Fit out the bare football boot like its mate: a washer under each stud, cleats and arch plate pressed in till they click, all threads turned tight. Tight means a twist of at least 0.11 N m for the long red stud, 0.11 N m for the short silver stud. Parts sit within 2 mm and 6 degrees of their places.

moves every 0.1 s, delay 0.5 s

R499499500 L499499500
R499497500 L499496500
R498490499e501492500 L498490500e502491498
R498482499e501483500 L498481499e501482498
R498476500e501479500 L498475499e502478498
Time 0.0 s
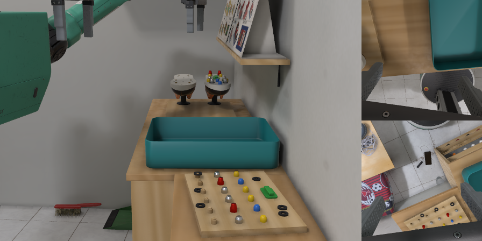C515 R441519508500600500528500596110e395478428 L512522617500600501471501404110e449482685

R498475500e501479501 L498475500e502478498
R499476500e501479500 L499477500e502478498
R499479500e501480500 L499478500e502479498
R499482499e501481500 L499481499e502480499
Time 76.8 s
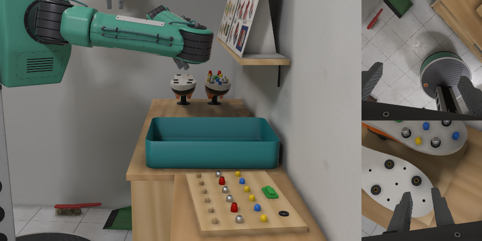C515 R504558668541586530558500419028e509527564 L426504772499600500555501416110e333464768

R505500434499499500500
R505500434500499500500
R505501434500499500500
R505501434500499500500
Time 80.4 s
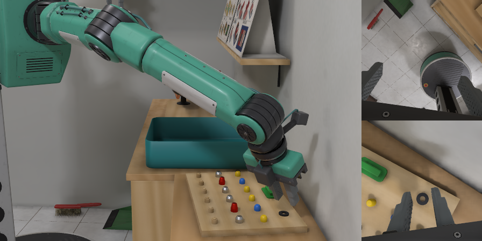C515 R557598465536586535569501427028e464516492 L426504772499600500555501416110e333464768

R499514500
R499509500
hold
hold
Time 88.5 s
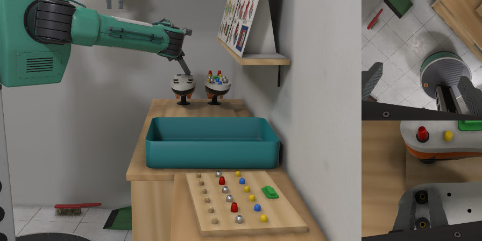C515 R508571734549587507515500401018e489530636 L425504773499600500555501416110e333464768

hold
hold
R500499499500500500510
hold
hold
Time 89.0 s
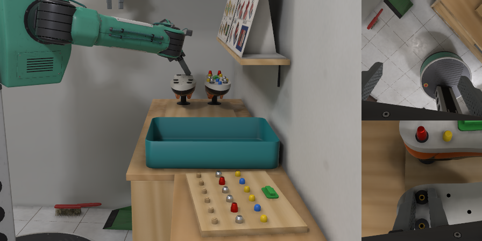C515 R508572734549587507515500401018e489531636 L426504773499600500555501416110e333464768

hold
hold
hold
R499486498501500500495
R499473495
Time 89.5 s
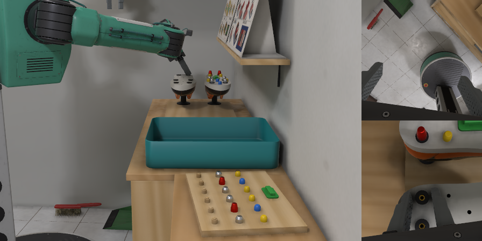C515 R508572734549587507515500401028e489530636 L426504773499600500555501416110e333464768

R499470479500499501500
R497476461499498502500
R497487447499498503500
R496498439500498504500
R496505436499497504500
R495507436499497504500e520501442
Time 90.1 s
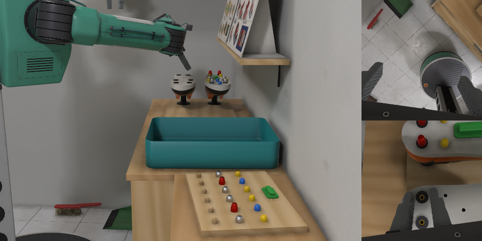C515 R508563730548587508516500401023e492527633 L425504773499600500555500416110e333464768

R495509436499497504500e517497440
R495509435499497505500
R495510435498497505500
R495509436498497504500
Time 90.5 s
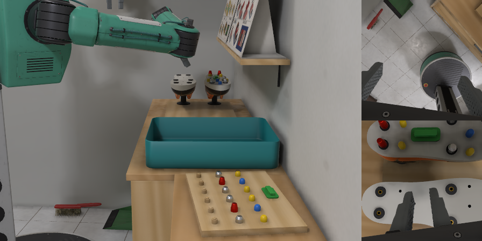C515 R506561705544589509520500402023e503530611 L426504772499600500555501416110e333464768

R495509436499497504500
R495509436499497504500
R495509435498497504500
R495509436498497504500
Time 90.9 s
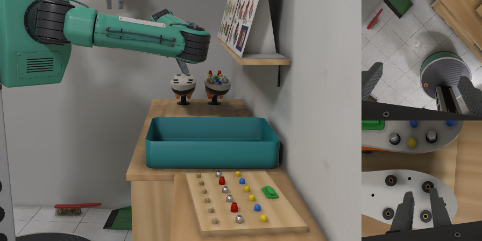C515 R505565677538592510525501403023e509530583 L426504773499600500555500416110e333464768

R495509436498497504500e479490432
R495508436498497504500e473487432
R495508437499497504500e465491434
R495508437499497504500e459485435
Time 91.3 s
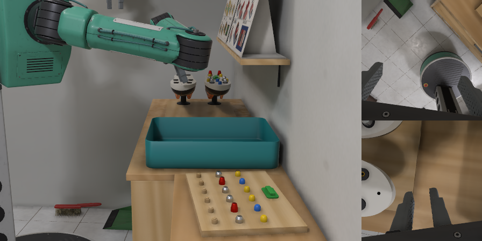C515 R503569649533594511529501404023e506531554 L426504772499600500555501416110e333464768

R495508437498497504500
R495508437498497503500
R495508437498497503500
R496508437498497504500
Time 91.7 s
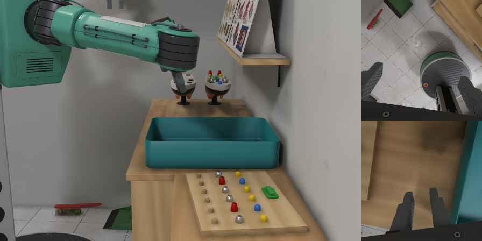C515 R501573621527596511534501406023e494527523 L426504772499600500555501416110e333464768

R498507437498497504500
R500507437498497503500
R503508437498497503500e451472482
R507508438498497504500e459479487
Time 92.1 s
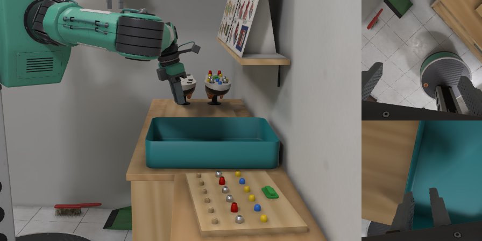C515 R500577597522597510538501407023e478518502 L426504772499600500555501416110e333464768

R513508439498497503500e468484492
R518508440498497503500e479488496
R524508443498497503500e491495499
R530507447498497503500e503501501
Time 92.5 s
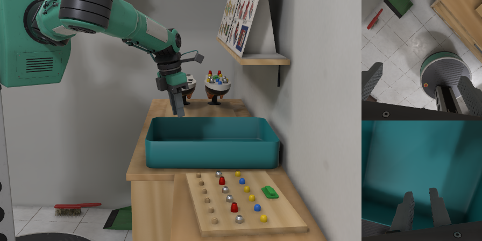C515 R500581566516598508543500410023e447499484 L426504772499600500555501416110e333464768

R536507451497496503500e513507502
R541506455498496503500e521511504
R543507456498497503500e526515506
R542508459497497503500e529517508
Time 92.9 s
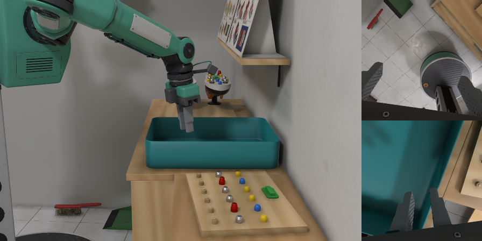C515 R508585540510599507547501412023e436493482 L426504772499600500555501416110e333464768

R537512465497497503500e529518509
R530517472497497503500
R517520484
R505519495498498501500
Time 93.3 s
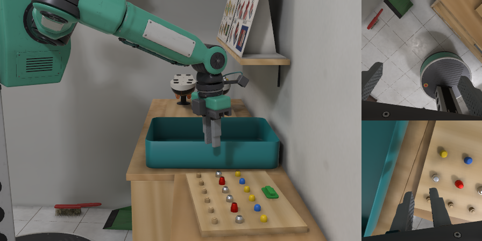C515 R524588521506600505551502414023e441496483 L426504772499600500555501416110e333464768

R499510501
R499502502
hold
hold
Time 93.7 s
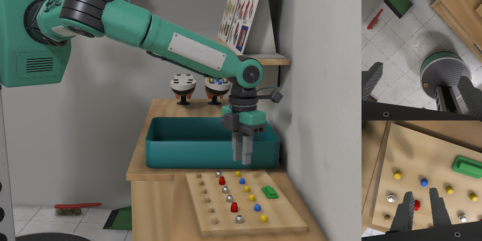C515 R540596506500600502554501416023e455504487 L426504772499600500555501416110e333464768

hold
hold
R498499501
R497498502
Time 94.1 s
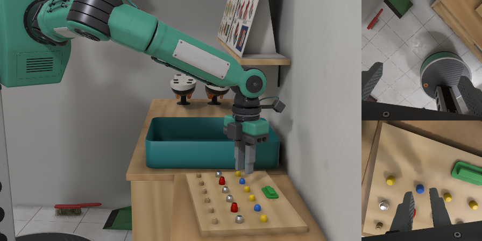C515 R540599506500600501555501417023e456505488 L426504772499600500555501416110e333464768

hold
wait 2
R498505500
R496511500
R497515500
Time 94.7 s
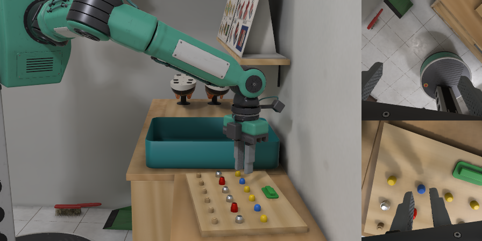C515 R540599507500600501555501417023e456505488 L426504772499600500555501416110e333464768

R498514500
R499508500
hold
hold
hold
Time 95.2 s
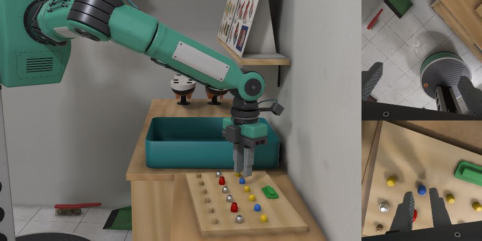C515 R539602507500600501555501417023e457506488 L426504772499600500555501416110e333464768

R499499501501500500477
hold
hold
R499499499
